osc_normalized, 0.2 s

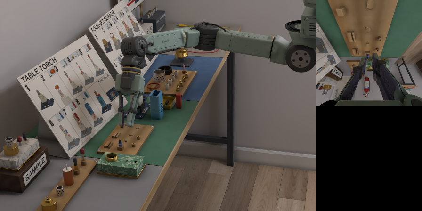R 708 510 87, -6 56 -82, -100 -8 1, 16. Base. Camera 14 1856 877, 35 -82 -44, -93 -37 -6

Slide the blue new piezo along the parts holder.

[0.005, 0.080, -0.073, 0.015, -0.008, -0.005, 0.73, 0.000, 0.000, 0.000]
